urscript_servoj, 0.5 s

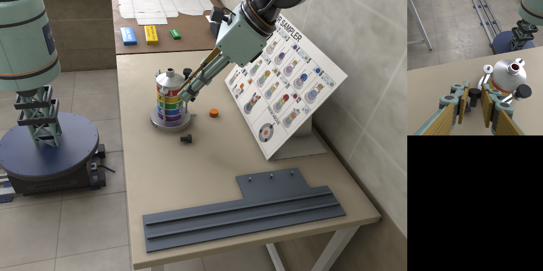R joints 46 65 51 -13 97 -22, 582 -683 174, -53 21 -82, 37 93 1, 24. Torso joints 151. Base. Camera 430 -1360 632, 22 72 -66, 97 -23 7
servoj([0.8014, 1.1344, 0.8815, -0.2355, 1.6904, -0.3868])
rq_move(220)
set_torso([0.151])
set_base([0.000, 0.000, 0.0000])

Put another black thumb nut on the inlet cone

servoj([0.6653, 1.0433, 1.1923, -0.6239, 1.6045, -0.6212])
rq_move(235)
set_base([0.000, 0.000, -0.0001])
